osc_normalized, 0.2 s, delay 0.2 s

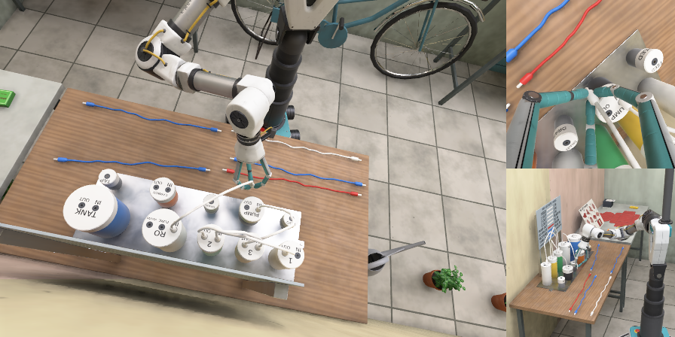R 550 -227 119, 30 12 -95, 95 2 31, 9, tips 0 -10 198, 10 6 199, -9 5 199. Base. Camera 808 -358 909, -36 17 -92, 13 98 13

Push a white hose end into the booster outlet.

[0.052, -0.041, 0.078, -0.031, -0.060, 0.208, 0.92, 0.000, 0.000, 0.000, 0.000, 0.000, 0.000, 0.000, 0.000, 0.000, 0.000, 0.000, 0.000]
